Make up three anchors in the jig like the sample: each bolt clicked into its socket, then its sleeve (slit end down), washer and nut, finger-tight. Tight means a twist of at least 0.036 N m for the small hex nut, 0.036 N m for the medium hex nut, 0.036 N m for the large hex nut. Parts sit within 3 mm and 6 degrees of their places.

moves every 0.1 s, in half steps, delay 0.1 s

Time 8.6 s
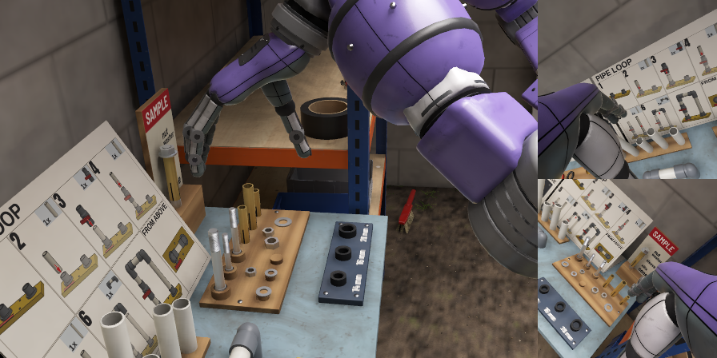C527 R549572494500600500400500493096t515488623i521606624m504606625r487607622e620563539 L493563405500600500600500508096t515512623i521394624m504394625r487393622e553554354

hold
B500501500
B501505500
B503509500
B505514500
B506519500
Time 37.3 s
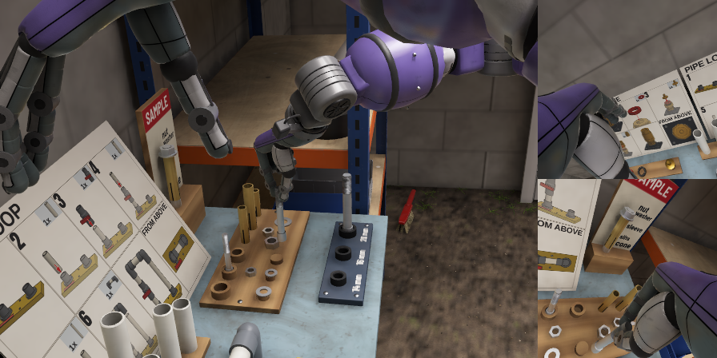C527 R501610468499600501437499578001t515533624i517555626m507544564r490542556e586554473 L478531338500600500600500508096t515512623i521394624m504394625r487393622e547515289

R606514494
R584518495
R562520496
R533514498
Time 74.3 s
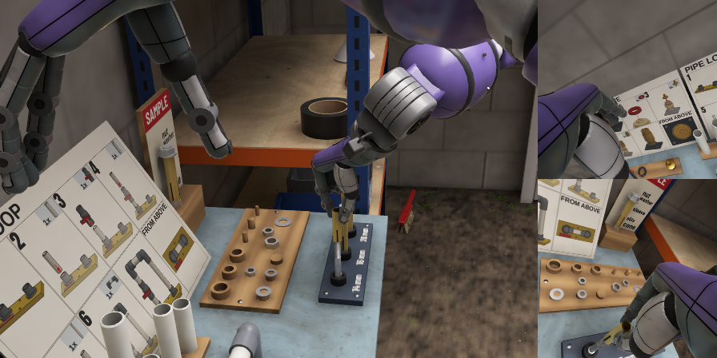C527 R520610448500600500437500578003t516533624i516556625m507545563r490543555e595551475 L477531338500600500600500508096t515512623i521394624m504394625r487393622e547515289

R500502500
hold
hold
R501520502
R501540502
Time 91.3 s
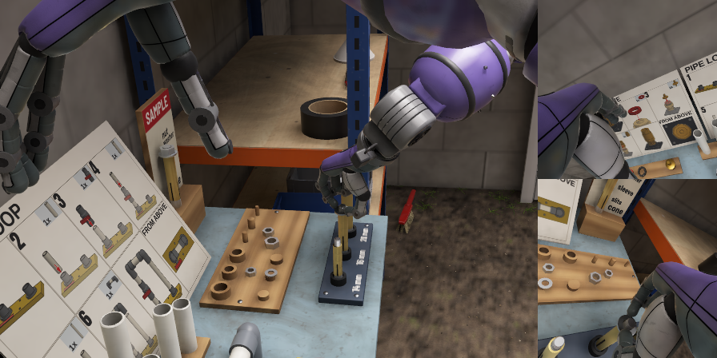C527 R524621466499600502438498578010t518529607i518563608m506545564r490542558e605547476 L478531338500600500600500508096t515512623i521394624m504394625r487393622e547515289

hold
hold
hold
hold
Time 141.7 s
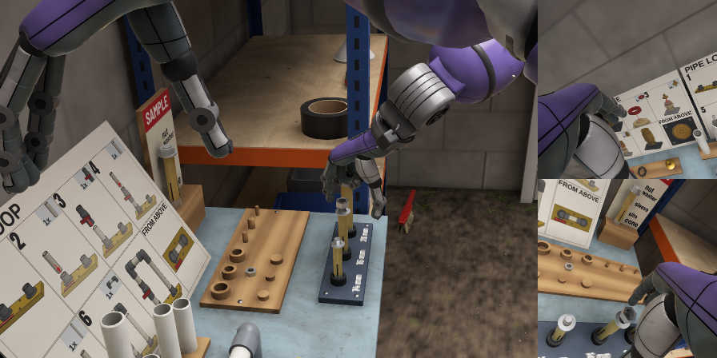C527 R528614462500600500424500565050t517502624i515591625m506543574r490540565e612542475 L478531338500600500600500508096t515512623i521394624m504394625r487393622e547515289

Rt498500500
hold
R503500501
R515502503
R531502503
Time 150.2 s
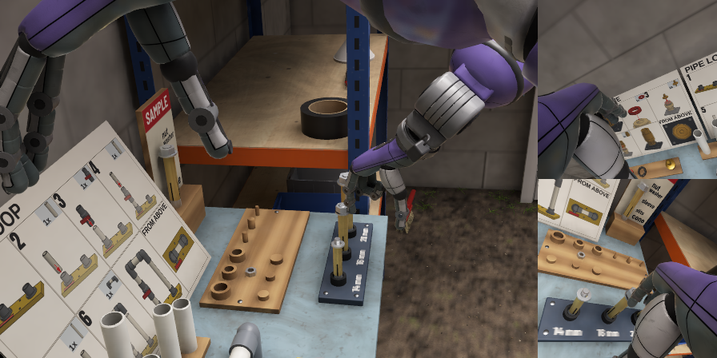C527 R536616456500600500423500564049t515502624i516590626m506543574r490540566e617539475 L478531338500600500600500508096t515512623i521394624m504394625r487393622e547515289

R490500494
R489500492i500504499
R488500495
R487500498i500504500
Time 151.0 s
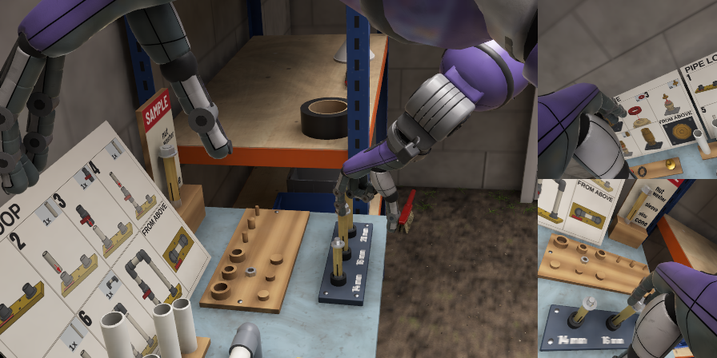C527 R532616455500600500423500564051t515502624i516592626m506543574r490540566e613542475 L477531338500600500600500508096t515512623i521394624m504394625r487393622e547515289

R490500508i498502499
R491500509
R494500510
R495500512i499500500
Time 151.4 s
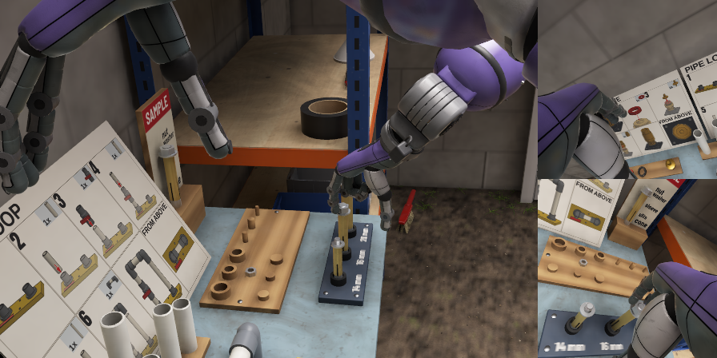C527 R530616456500600500423500564051t515502624i515594625m506543574r490540566e612542475 L477531338500600500600500508096t515512623i521394624m504394625r487393622e547515289

R498500513
R500500512i499499501e507504501
R501500511i499498501
R504500511
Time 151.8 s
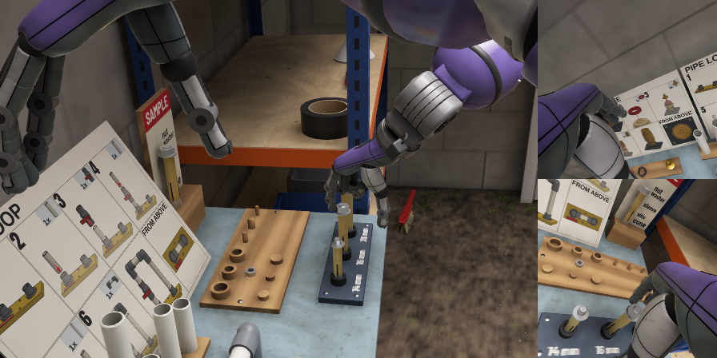C527 R529616459500600500423500564052t515502624i514595625m506543574r490540566e612542475 L477531338500600500600500508096t515512623i521394624m504394625r487393622e547515289

R507502512i500497500
R508502510
R508500507i501497500
R510500506
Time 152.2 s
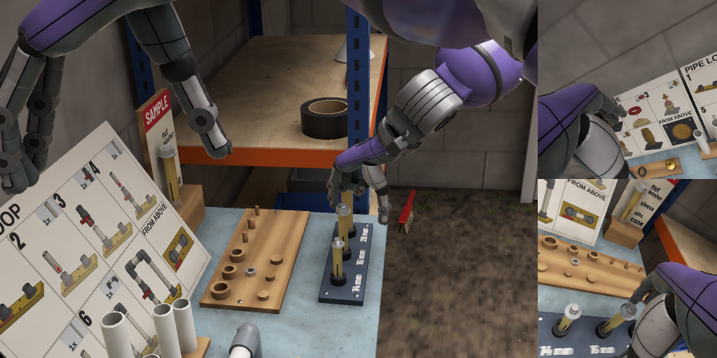C527 R530616461500600500423500564051t515502624i514593625m506543574r490540566e614542475 L477531338500600500600500508096t515512623i521394624m504394625r487393622e547515289

R512500505
R514500504i500496500
R513500502
R512500500i500495501
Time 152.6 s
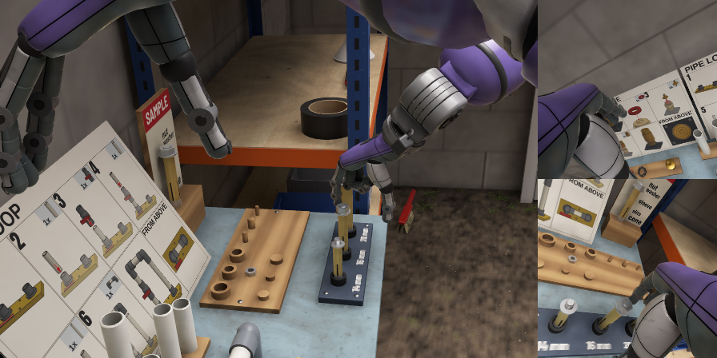C527 R532616462500600500423500564052t515502624i515594625m506543574r490540566e616540475 L477531338500600500600500508096t515512623i521394624m504394625r487393622e547515289

R509500504i500496501
R506500503
Ri500499500
Ri500502500
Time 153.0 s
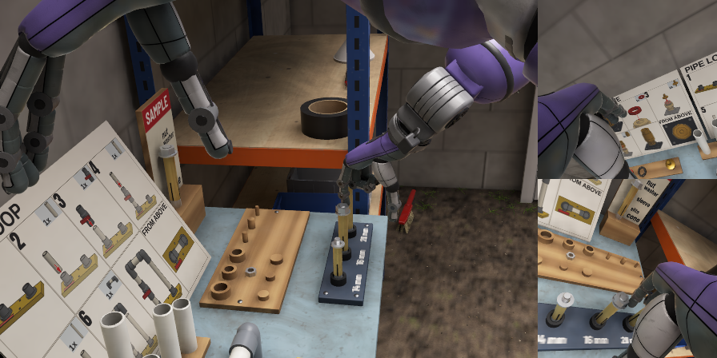C527 R534616463500600500423500564049t515502624i515589626m506543574r490540566e618539474 L477531338500600500600500508096t515512623i521394624m504394625r487393622e547515289

Ri500503500
Rt500501500i500501500
R497494504t500504497i500494491
R497488506t500509491i500491487
R495486507500502500500t501512483i501490483
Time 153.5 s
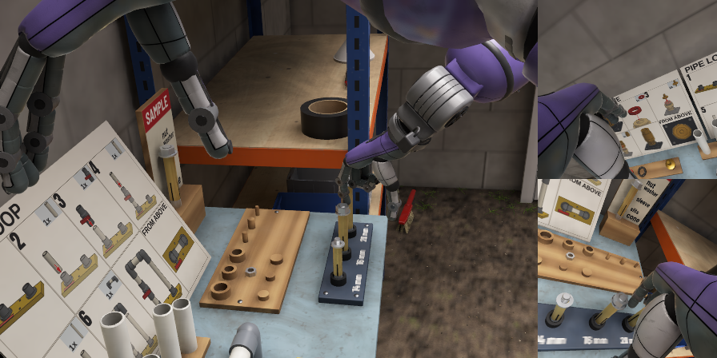C527 R534616463500600500423500564044t515505623i515585622m506543574r490540566e618539474 L477531338500600500600500508096t515512623i521394624m504394625r487393622e547515289

R491488505500504500500t501509485i502491489
R484496504500504500500t501510491i502490495
R476504506500506500500t500510497i501491499
R470512507500506500500t500505499i500495500
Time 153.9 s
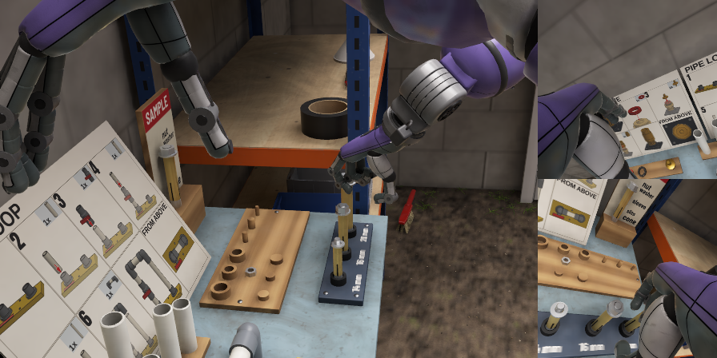C527 R531614464500600500424500566024t517519607i517573608m506543574r490540566e617540475 L478531338500600500600500508096t515512623i521394624m504394625r487393622e547515289

R468516508500506500500i500497500
R472518506500506500500t501500500i500499500
R478520505t500501500i500498500
R488520502501504502500t501504500i501495500
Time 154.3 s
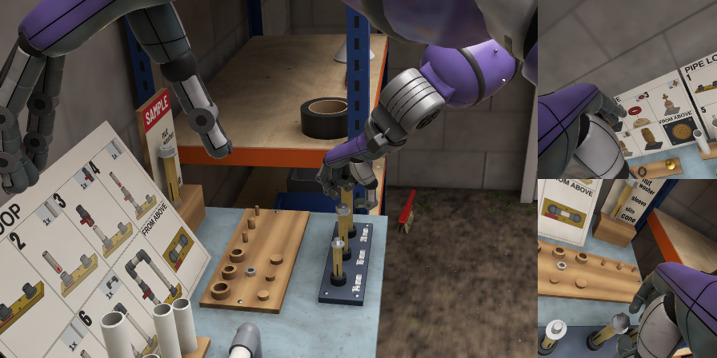C527 R525617466500600499428501569018t517523607i517568608m506543574r490540566e611543476 L477531338500600500600500508096t515512623i521394624m504394625r487393622e547515289

R496518500501506502500t500505500
R500512500i501495500
R501506502t500503500i500495500
Rt500503500i500495500
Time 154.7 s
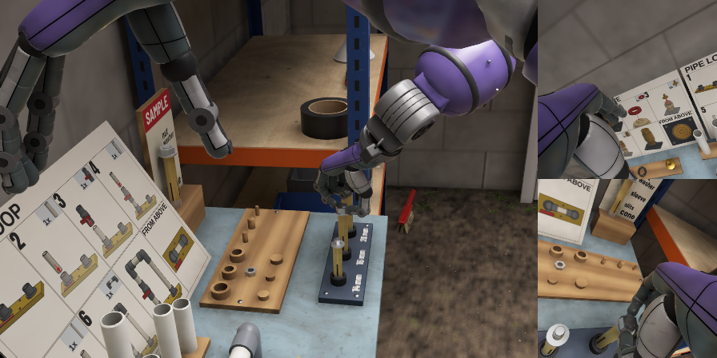C527 R524620466500600500429500571010t517528607i518563608m507543574r490540566e608545476 L477531338500600500600500508096t515512623i521394624m504394625r487393622e547515289

Rt501503500i500501500
Rt500503500
Rt500500499i500498499
Rt500503498i501492497m500500498r500501499
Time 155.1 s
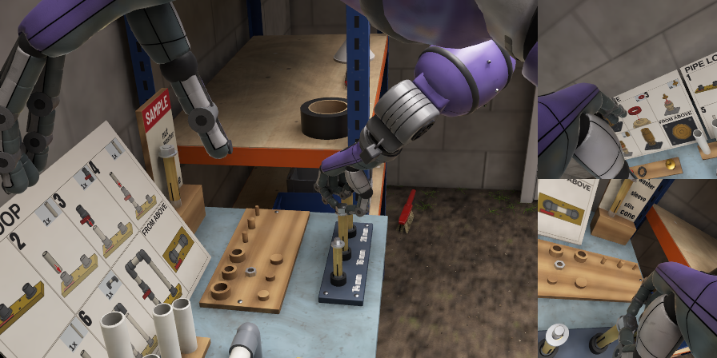C527 R524620466500600500429500571007t517531607i518563608m507543574r490540566e608545476 L477531338500600500600500508096t515512623i521394624m504394625r487393622e547515289

Rt501507496i502488495m500500497r500500497
Rt501509496i502488494m500500497
R501500497m500500497r500500497
Rt501510496i502488494m500500497r500500497
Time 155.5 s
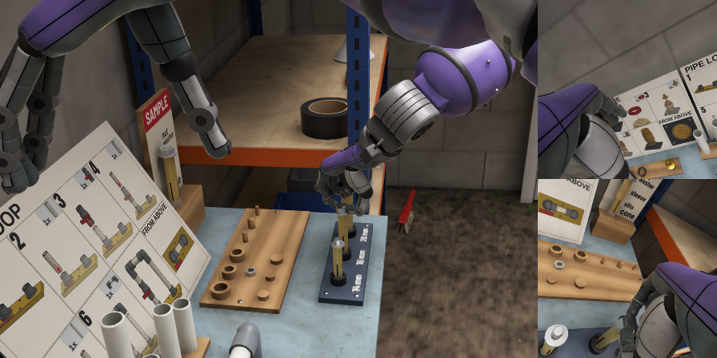C527 R524620466500600500429500571006t518531606i518561608m507543571r490540563e608545476 L477531338500600500600500508096t515512623i521394624m504394625r487393622e547515289

R501500497500510500500m500500497
R501500497500524500500m500500497r500500497
R501502497500532500500
R501502497500532500500m500500497r500501497
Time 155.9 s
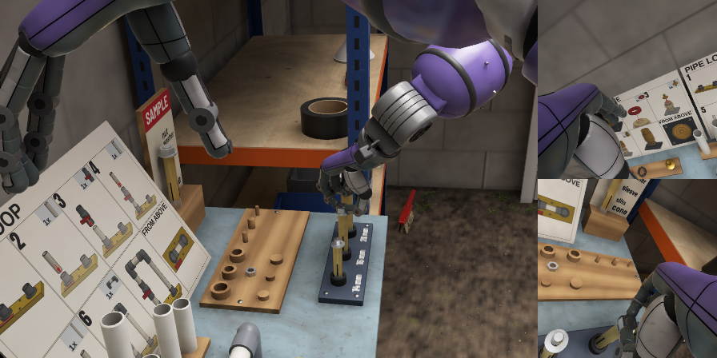C527 R524620466500600500437500578006t518532606i518561608m507543567r490540559e606546476 L477531338500600500600500508096t515512623i521394624m504394625r487393622e547515289

R501502497499534498500
R501502497499534498500
R501502497500534500500m500501498r500501499
R501500497500534500500
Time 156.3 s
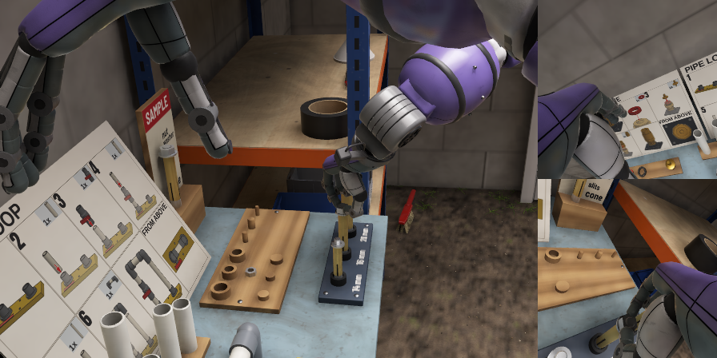C527 R524620466500600500457500590006t517532606i518561608m507544565r490541557e601549476 L477531338500600500600500508096t515512623i521394624m504394625r487393622e547515289

R501500497500534500500
R501502497500534500500m500501499r500501499
R501502497500526500500
hold
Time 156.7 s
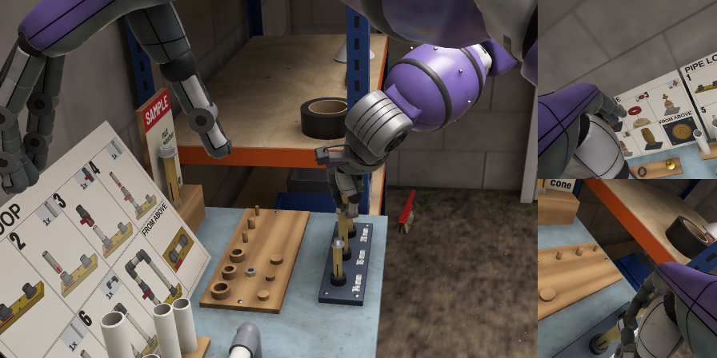C527 R524620466499600500479500598006t516532606i518561608m507545563r490542556e596552475 L477531338500600500600500508096t515512623i521394624m504394625r487393622e547515289

hold
R501500497t502508496i502489494
Rt501504498i501495498
R501498497t500499500i500500501
R502498499500498500500i500501500
R500500500500486500500t500498500i500502499
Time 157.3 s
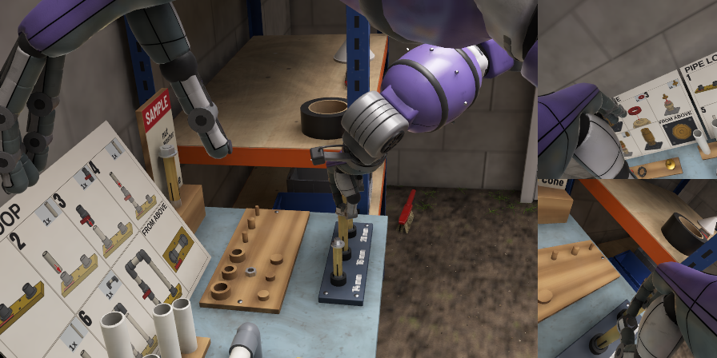C527 R524620466500600500482500598007t516532606i518562609m507545563r490543556e594553475 L477531338500600500600500508096t515512623i521394624m504394625r487393622e547515289

R500500500500474500500t500497500i500502499
R500500500500466500500t500496500i500504499
R501500502500464500500t500496500i499506500m500499505r500498504
R501500502500464500500i499504500m500498507r500497506
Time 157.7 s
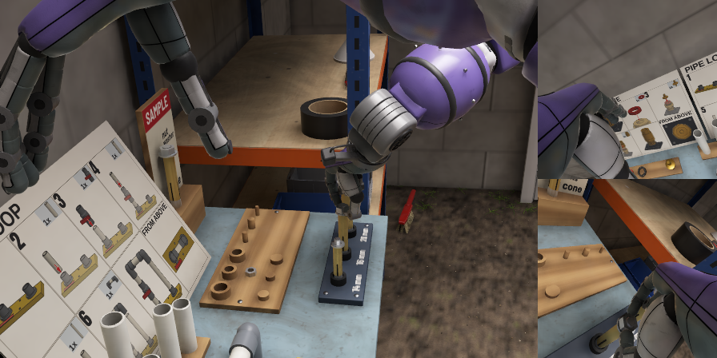C527 R524620466500600500466500594012t516528606i518565608m507545563r490543556e598551475 L477531338500600500600500508096t515512623i521394624m504394625r487393622e547515289

R498498501500464500500t501499500m500498507r500498508
R498498501500464500500m500500506e534490504
R501500502498464501500m500500505r500500504
R500500500498462501500
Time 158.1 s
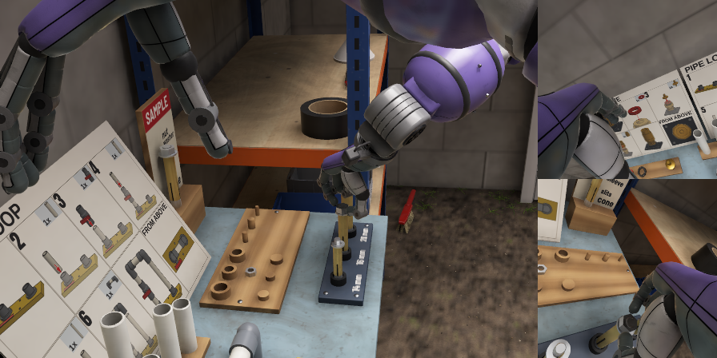C527 R524620466500600501443500582015t517526606i517569608m507543571r490540564e604548476 L477531338500600500600500508096t515512623i521394624m504394625r487393622e547515289

R501500502500464500500
R498500501500464500500
R498500501500464500500
R500500500498464501500
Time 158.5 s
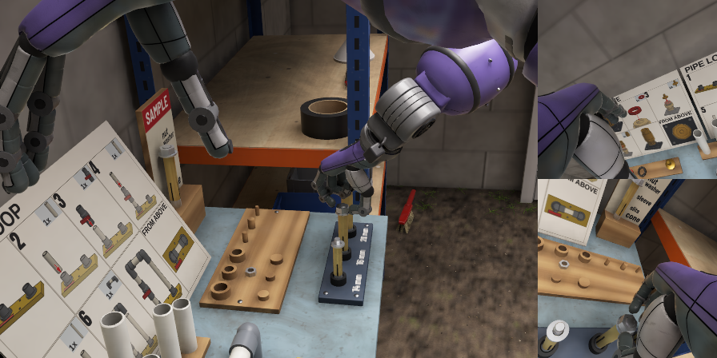C527 R524620466500600500423500564015t517526606i517569608m507543574r490540565e609545476 L477531338500600500600500508096t515512623i521394624m504394625r487393622e547515289

R501500502498464501500t500503500i500497500
R501500502500464500500t501505500i501495500
R498502501500468500500i501495500
R497502499500478500500t500503500i501495500
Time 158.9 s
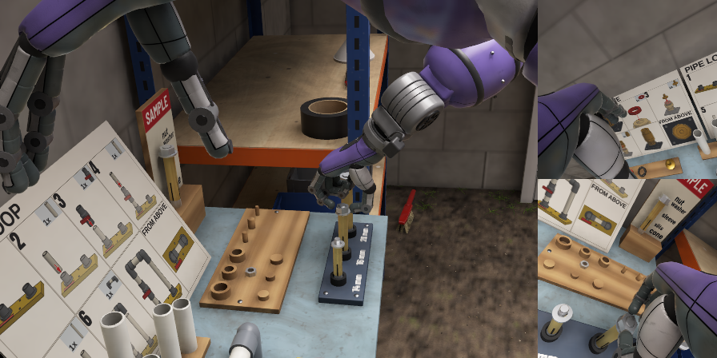C527 R524620466500600500409500542012t517528606i517566608m507543574r490540565e613542475 L478531338500600500600500508096t515512623i521394624m504394625r487393622e547515289

Ri501495500
R500500500t499496500i500495500
Rt500499499i500498499
Rt501505498i501495497m500500498r500501499
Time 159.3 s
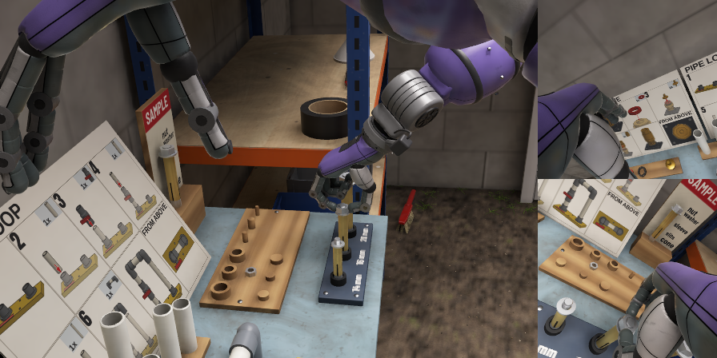C527 R524620466500600500406500533009t517528607i518561609m507543574r490540565e614541475 L477531338500600500600500508096t515512623i521394624m504394625r487393622e547515289

Rt501510496i502491494m500500497r500500497
Rt501510496i502490494m500500497
Rt501510496i502488494m500500497r500500497
Rm500500497r500500497
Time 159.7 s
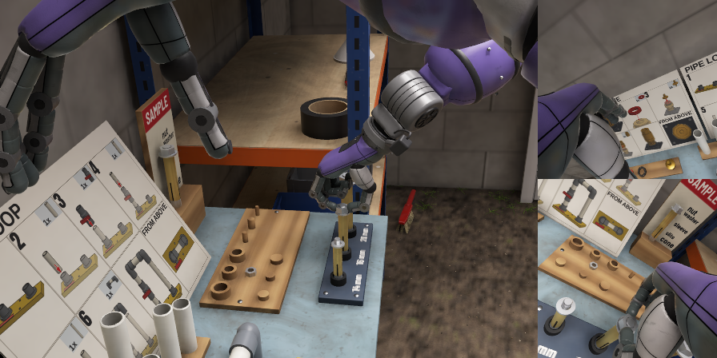C527 R524621466500600500406500533006t518531606i518561608m507543571r490540563e614541475 L477531338500600500600500508096t515512623i521394624m504394625r487393622e547515289

Rm500500497
R502500499500502500500m500500497r500500497
R502500499500514500500
R502500499500526500500m500500497r500501497
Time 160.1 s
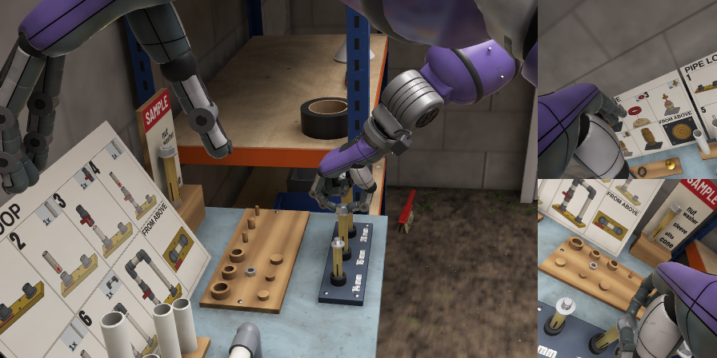C527 R524620466500600500406500535006t518532606i519561609m507543567r490540559e614541475 L477531338500600500600500508096t515512623i521394624m504394625r487393622e547515289

R502500499500534500500
R500502500500534500500
R500502500500534500500m500501498r500501499
R503502501500534500500
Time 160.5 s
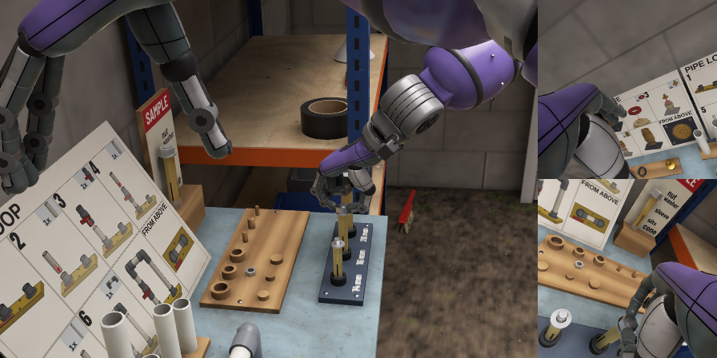C527 R524620466500600500416500555006t516531606i519562609m507543565r490541557e612543475 L477531338500600500600500508096t515512623i521394624m504394625r487393622e547515289

R503502501499526498500
R500500500500492500500m500501499r500501499
hold
hold
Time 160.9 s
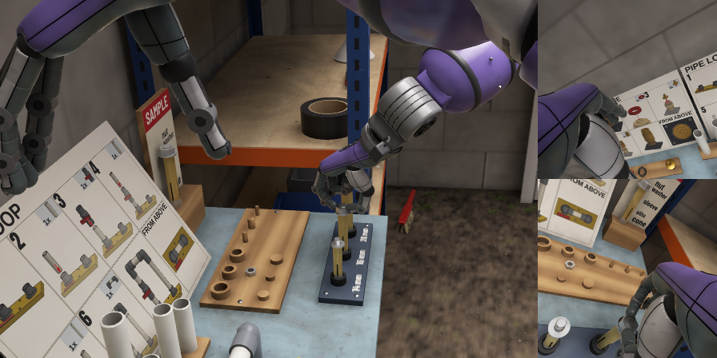C527 R524620466499600500419499559007t516531607i519562609m507545563r490543556e610544476 L477531338500600500600500508096t515512623i521394624m504394625r487393622e547515289

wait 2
Rt502506497i501492496
R500498500t500502499i500498499
Rt500499500i500501500
Rt500498500i500502500
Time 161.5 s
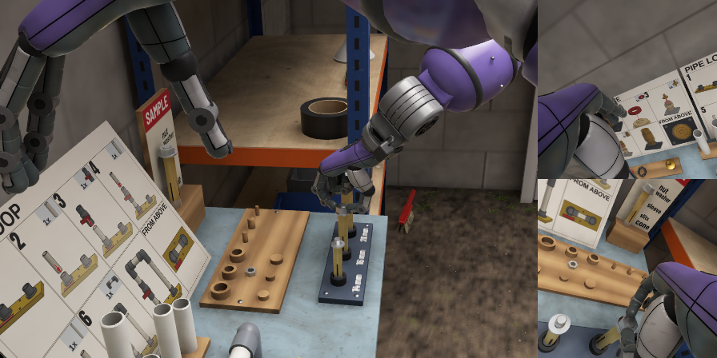C527 R524620466499600500419499559007t516531606i519562609m507545563r490543556e611543476 L477531338500600500600500508096t515512623i521394624m504394625r487393622e547515289

Rt500497501i500502500
Rt500497500i500503500
Rt500493501i499507499m500499503r500499503
Rt501495500m500499506r500499505
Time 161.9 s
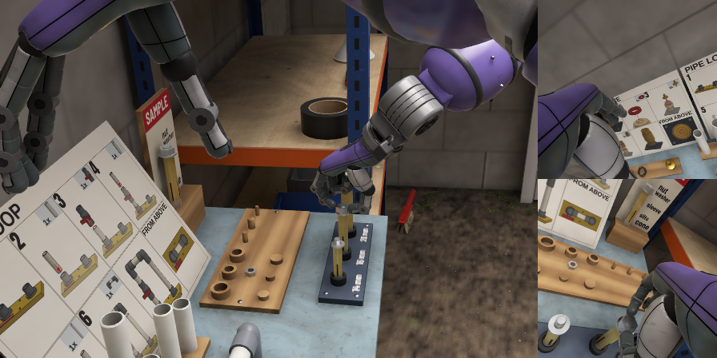C527 R524620466499600500419499559012t516528607i519565609m507545563r490543556e611543476 L477531338500600500600500508096t515512623i521394624m504394625r487393622e547515289

Rt501497499i499504499r500499505
R500498500t501501499i499499500m500500506r500499506
R497488499500504500500m500500506r500499505
R495478498500510500500i500499500r500499504
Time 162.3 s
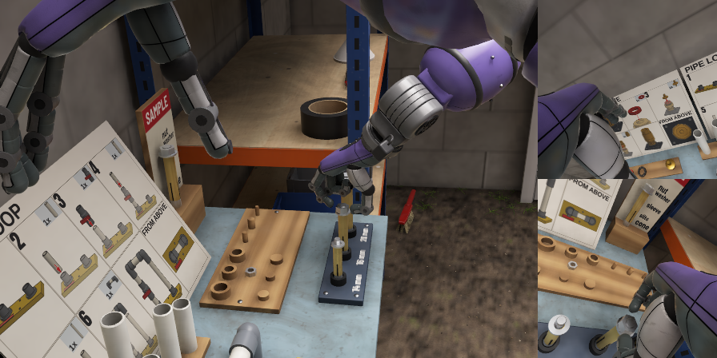C527 R524620466499600500419499559017t517524606i517569608m507544570r490541563e611543476 L477531338500600500600500508096t515512623i521394624m504394625r487393622e547515289

R485480497500520500500t500501500
R474490494500528500500
R466502491502534499500r500500501
R461508492502536499500
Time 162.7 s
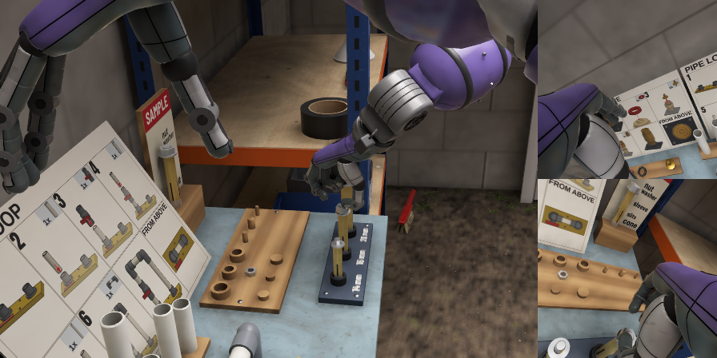C527 R520616465499600500429499571016t517525606i517569608m507544574r490540565e607545476 L478531338500600500600500508096t515512623i521394624m504394625r487393622e547515289

R460512490502538499500
R463514491500538500500
R463514491500538500500
R464514492502536499500
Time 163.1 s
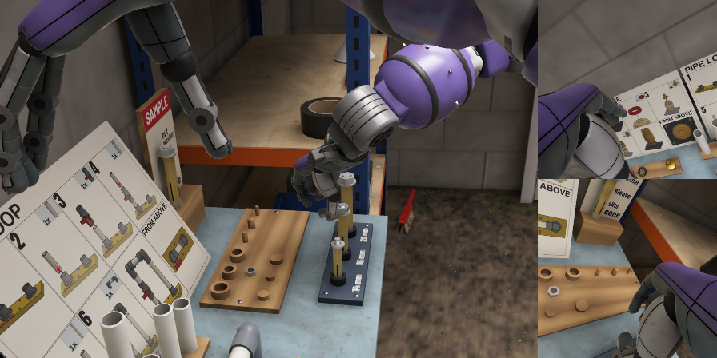C527 R512619463500600500451500587016t517525606i517569608m507544574r490540566e593553474 L477531338500600500600500508096t515512623i521394624m504394625r487393622e547515289

R463516491502538499500
R463516491503538501500
R463516491503536501500
R464518492500536500500
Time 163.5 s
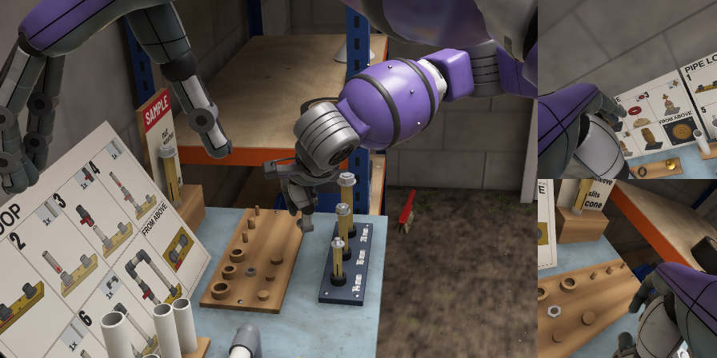C527 R505622462500600501476499597016t517525606i517569608m507544574r490540566e580561470 L477531338500600500600500508096t515512623i521394624m504394625r487393622e547515289

R464518492500538500500e440522465
R464518492503538501500
R464516492503536501500
R466518491500536500500
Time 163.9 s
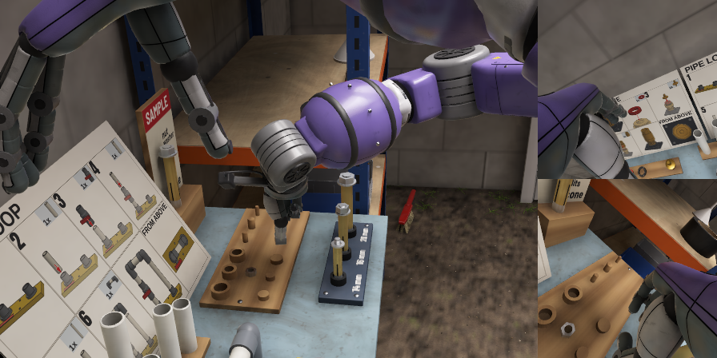C527 R497626460500600502503498600016t517525606i517569608m507544574r490540566e567566463 L477531338500600500600500508096t515512623i521394624m504394625r487393622e547515289

R465518490500538500500
R466518491503536501500
R466518491503536501500
R467518493502536499500
